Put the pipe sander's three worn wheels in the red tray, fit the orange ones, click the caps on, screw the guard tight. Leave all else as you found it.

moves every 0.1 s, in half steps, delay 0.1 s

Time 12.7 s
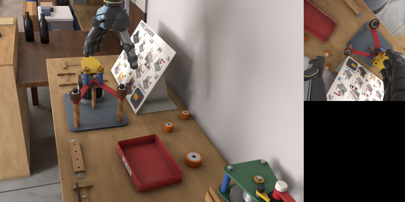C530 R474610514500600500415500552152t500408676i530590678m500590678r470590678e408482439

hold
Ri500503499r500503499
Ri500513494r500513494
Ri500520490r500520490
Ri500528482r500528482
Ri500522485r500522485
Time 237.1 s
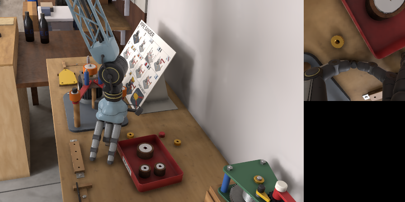C530 R479681487500600500481500402013t500479657i530618663m500516659r470618663e423510486

R500474500i500492505r500492506
R500462500i500492505r500492505
R500442500i500492505r500492505
R500420500i500492505r500492505
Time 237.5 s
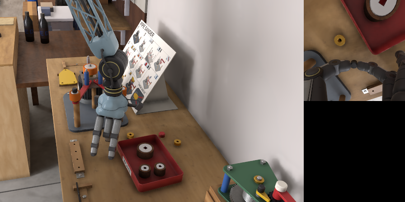C530 R479674487500600500481500402013t500480657i530608669m500516659r470608670e420507485

R498398501500498500500i500492505r500492505
R499384503i500492504
R501378509498494501500
R503378515498488501500i500496502r500499500
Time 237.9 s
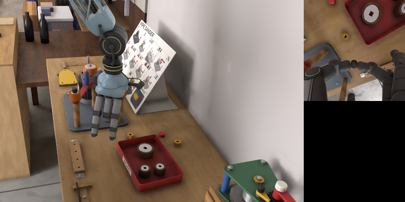C530 R479653487501600501482501402013t500480657i530599674m500516659r470600675e407497479

R506384530498474501500i500496501
R509392547498456501500
R513412573498434501500i500498501r500498501
R517436594498416501500
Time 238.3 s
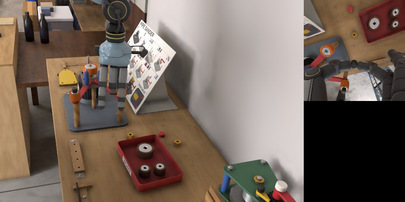C530 R480629494501600500505500400013t500480657i530594676m500516659r470599675e394487470

R519478600498410501500
R516514593499418503500
R510542558501448502500
R504546524
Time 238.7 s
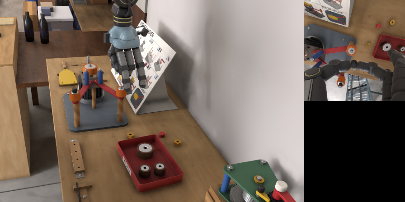C530 R483626513500600499560500420013t500480657i530595676m500516659r470597676e397489472

R501532502502496499500
hold
hold
hold
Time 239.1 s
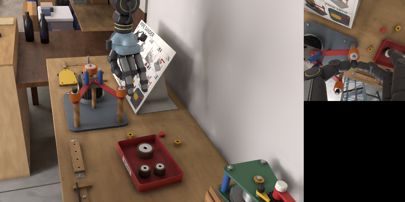C530 R483632514500600500563500423013t500480657i530594676m500516659r470597676e400492476

R500512500t500506497i500502499m500491496
R498524501t500510495i500505498m500484492r500502498
R498532501t500514493i500503498m500479488r500501499
R499528498i500500499r500499500
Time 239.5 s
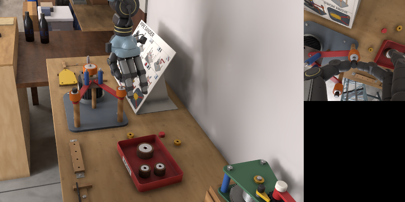C530 R483635514500600500563500423012t500480657i530597675m500515659r470597675e401493477

R499522498t500514493i500498501m500478487
R500514500i500498501r500498501
R500510500r500498501
R500508500
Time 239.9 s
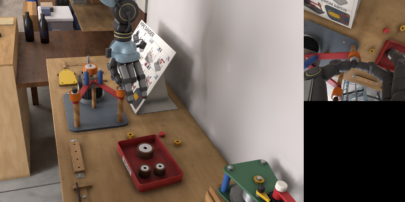C530 R483639514500600500563500423011t500481657i530596676m500515659r470596676e403495479

R500506500
R500502500
hold
hold
R500504500
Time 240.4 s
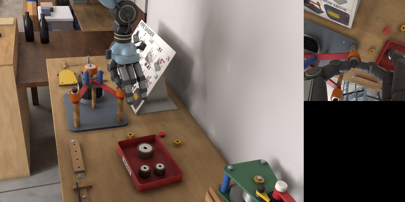C530 R483640514500600500563500423011t500481657i530595676m500515660r470595676e403495479

R500508500
R500510500
R500512500
R500516500
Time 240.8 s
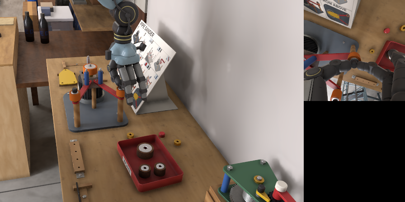C530 R483641514500600500563500423011t500481657i530595676m500516659r470595676e404495479

R500520500
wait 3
R500512500
R500508500
R500504500
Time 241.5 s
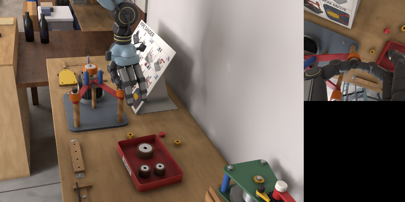C530 R483641514501600500563500423011t500481656i530595676m500516659r470595676e404496480

R500500500
R500498500
R500494500
R500492500
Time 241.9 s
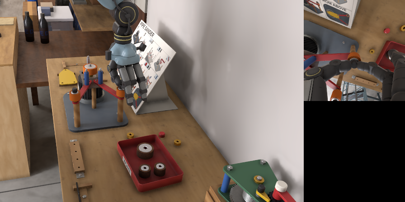C530 R483641514500600500563500423011t500481657i530595676m500516659r470595676e404495479

R500490500
hold
hold
hold
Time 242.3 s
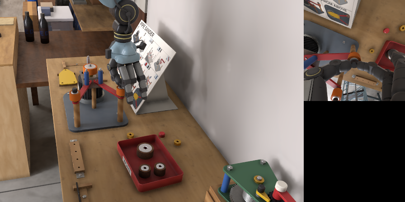C530 R483640514500600500563500423011t500481657i530595676m500515660r470595676e403495479

R500504500t500510495m500482490
R500506500t500504498m500493497
R500506500t500499500m500499500
Rm500501500
Rt500499500
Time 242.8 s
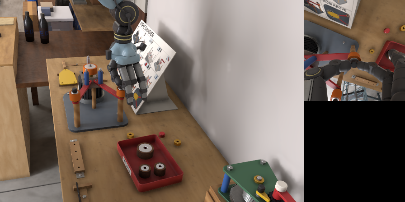C530 R483641514500600500563500423013t500481657i530595676m500516660r470595676e404495479

R497496499m500500499
R499480498t500497499m500502499
R503460498500498500500t500493500i500510495m500507499r500510495
R525452491500488500500t500490500i500519489m500511499r500519490
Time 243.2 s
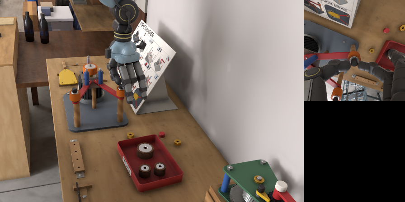C530 R483638514500600500563500423017t500478657i530595676m500518660r470595676e403495479

R552462480500476500500i500520488m500509500r500520488
R583496469501460502500i500518488r500515489
R599530461499448503500t500498501i500511492
R604560457498440501500i500508493r500507495
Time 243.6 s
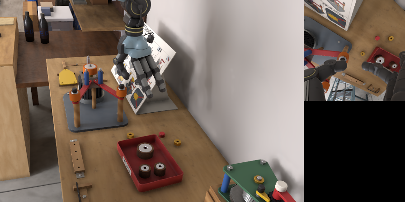C530 R495633510500600500578500438035t500470657i530618662m500528660r470613666e407494475

R599574461500434500500i500505496
R587588464502432499500
R577598468502434499500r500505496
R560608475502440499500r500505496
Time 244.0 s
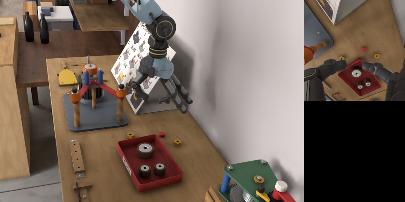C530 R515649502499600500598501480036t500469658i530625657m500528660r470618663e428505474

R544606483502450499500r500505496
R525590491501464497500r500505495
R509566496501476497500
R501534502
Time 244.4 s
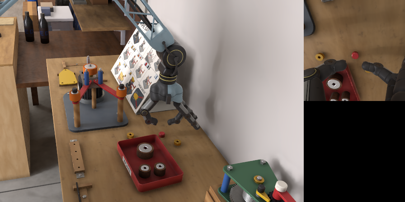C530 R523669499499600500599501513036t500469658i530625657m500528660r470623659e444518472

hold
R500500500
hold
R500502500t500502500m500499501
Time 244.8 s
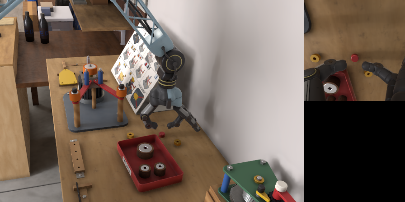C530 R523672499500600500599500516036t500469658i530625657m500528660r470624657e446520472

R502514499t500503499i500499500m500496499r500499501
R502530499t500501500i500500499m500499500r500501500
R502540499i500501499
R502538499
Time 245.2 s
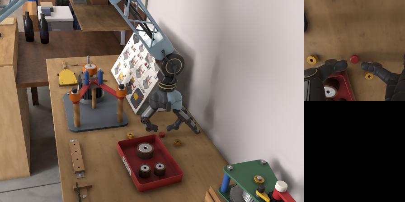C530 R523676499500600500599500515032t500471658i530623658m500526659r470625657e448522473

R500522500
Rr500499501
hold
hold
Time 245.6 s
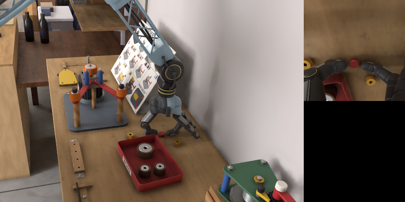C530 R524680499500600500599500515033t500471658i530625657m500527660r470625657e450525474

R500504500t500502500m500499501
R500508500t500505500m500495501
Rm500495500
R500502500t500504500m500495500
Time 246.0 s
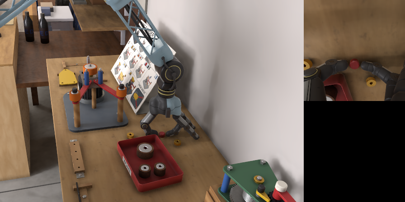C530 R524681499500600500599500515028t500473658i530625657m500525660r470625657e450526474

Rt500503500m500495500
Rt500503500m500495500
Rm500495500
Rt500500499i500499501m500498499
Rt500501498i500495504m500495497r500497503
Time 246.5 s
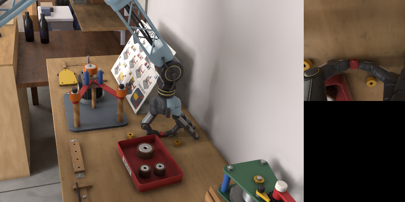C530 R523680499500600500599500515020t500476659i530625657m500520661r470625657e450526474

R500500500t500503497i500493506m500493495r500493506
R500492500i500493506m500493496r500492506
R500482500t500505498i500492506m500493497r500492506
R500470500i500492506r500492506
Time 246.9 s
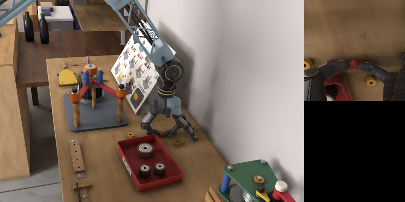C530 R524680499500600500599500515019t500476657i530618662m500519659r470617663e450525474

R498456501i500492506r500492505
R495430503i500492505r500492505
R488404508i500492505r500492505
R478386517i500492505r500492505
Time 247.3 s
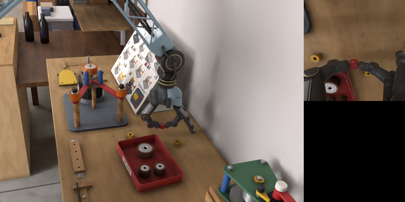C530 R523668499501600500599499515019t500477657i530608670m500519659r470608669e446520472

R466382525i500492504r500492505
R451386538r500493504
R438392548
R425406557i500495502r500497501
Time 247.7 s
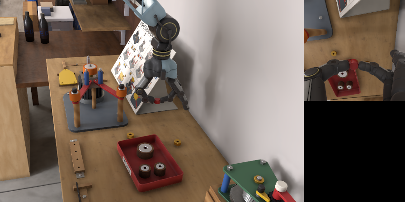C530 R515645505501600501599499515019t500477657i530599674m500519659r470599675e432506469

R417420563
R410434570r500498501
R403446574r500497501
R398460578
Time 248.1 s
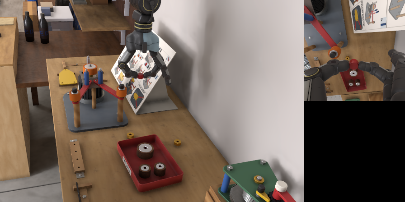C530 R497629518501600500599499515019t500477657i530595676m500519659r470597676e416496469

R396470579
R396480581
R396490581
R395500580
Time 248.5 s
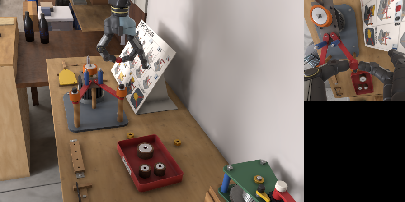C530 R476623534501600500599499515019t500477657i530595676m500519659r470594676e403491471

R396508579
R400520576
R408530571
R432538553
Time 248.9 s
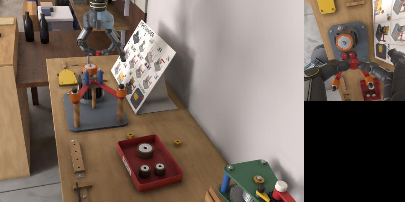C530 R454626550500600500599500516019t500477657i530595676m500519659r470594676e395491476

R459538532
R482524512
hold
hold
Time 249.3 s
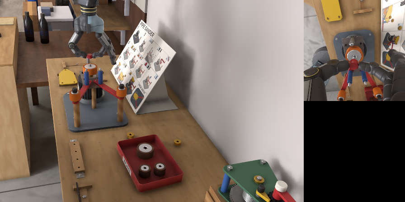C530 R446632556500600499599500516019t500477657i530595676m500519659r470594676e392493482

R502500499
hold
hold
R500510500t500508497i500503499m500487494r500504498
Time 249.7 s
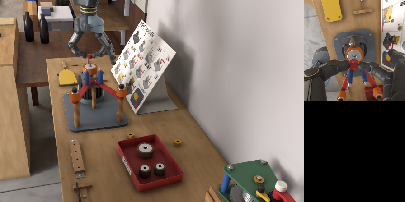C530 R446632556500600500599500516019t500477657i530595676m500519659r470594676e392493482

R503522501t500513494i500504498m500480489r500505498
R503530501t500514493i500501499m500478488r500503499
R502528499t500514493i500499500m500477488r500499500
R499522498i500498501r500497501
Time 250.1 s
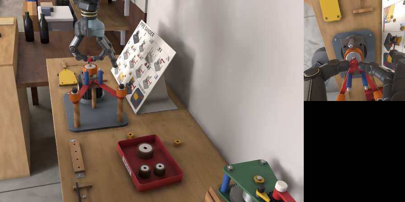C530 R447636556500600500599500516017t500478657i530597675m500518659r470598675e393495484

R500514500502500499500i500498501
R500510500
R500508500
hold
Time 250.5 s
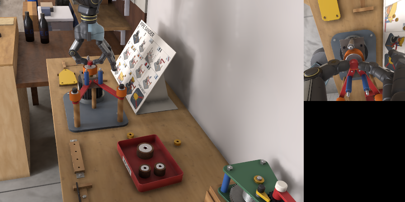C530 R447639556500600500599500516017t500478657i530595676m500518660r470596676e394496485

hold
hold
R500504500
R500508500
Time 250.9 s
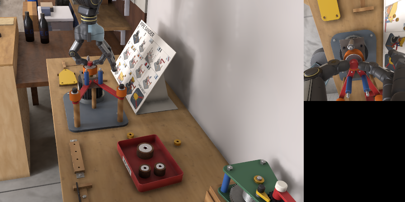C530 R447640556500600500599500516017t500478657i530595676m500518660r470596676e394496485

R500508500
R500508500
R500510500
R500512500
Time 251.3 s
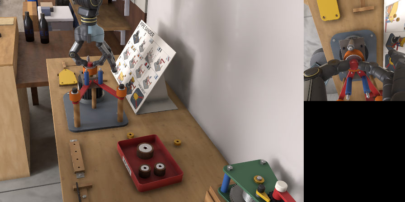C530 R447641556501600501599499516017t500478657i530595676m500518660r470596676e395496486

R500512500
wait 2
R500506500
R500502500
R498498501
R498494501
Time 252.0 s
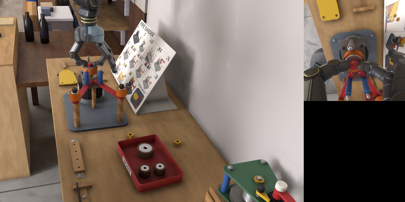C530 R447641556501600501599499516017t500478657i530595676m500518659r470596676e395496486

R500492500
R501490502
hold
R498492501
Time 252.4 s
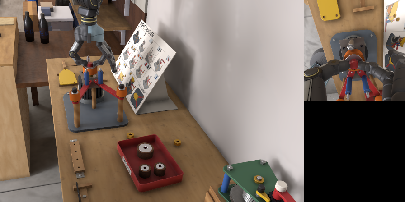C530 R447641556500600500599500516017t500478658i530595676m500518660r470596676e395496486

R498492501m500477485r500499501
hold
Rt500511494m500482489
R500498500t500504498m500493497r500500499
R500502500t500499500m500499500
Rm500501500r500501499
Rt500499500
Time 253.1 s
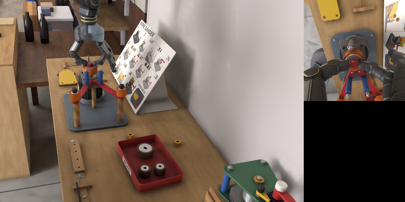C530 R447640556500600500599500516019t500477658i530595676m500519661r470594676e395496486

Rt500499500
R500500500t500497499m500502499
R500490500t500493500i500510495m500507499r500510496
R500478500t500489501i500516491m500512499r500515492
R500470500t500489501i500517490m500512499r500517490
R500472500t500490504i500516490m500511502r500516489
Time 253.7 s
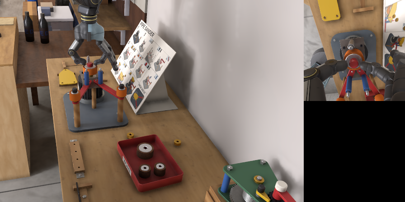C530 R447639556500600500599500516032t500470658i530603672m500526660r470604672e394495485

R500482500t500493504i500512492m500508504r500514490
Rt500497502i500510493m500505504r500510492
Rt500499501i500507494r500506495
hold
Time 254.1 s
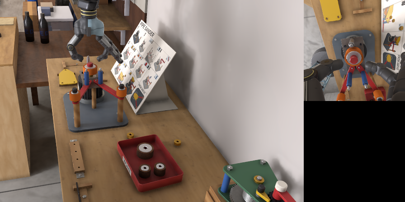C530 R447634556500600500599499516053t500461661i530620661m500537664r470621660e393494483

Rm500500501
Rt500493506i500498502m500506506r500496503
Rt500476514i500488508m500523513r500485511
Rt500459515i500481513m500537514r500474517
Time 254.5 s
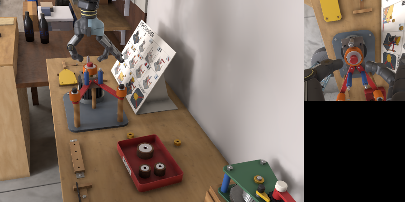C530 R447635556500600500599500516056t500460663i530621661m500539666r470623658e393494483

Rt500458509i500474515m500543508r500472517
Rt500471502i500480510m500527502r500479511
Rt500484498i500487506m500514499
Rt500492498m500506499
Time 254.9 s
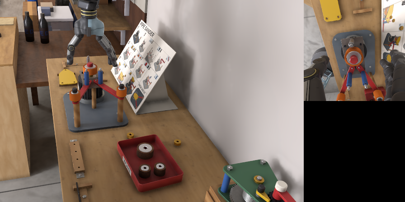C530 R447635556500600500599500516146t500416678i530596676m500585679r470595676e393494483

hold
R498498501500496500500t500499499i500497500m500499499r500498500
R492486510500482500500t500504500i500494500m500494500r500494500
R481474522500462500500t500508500i500492500m500491500r500491500
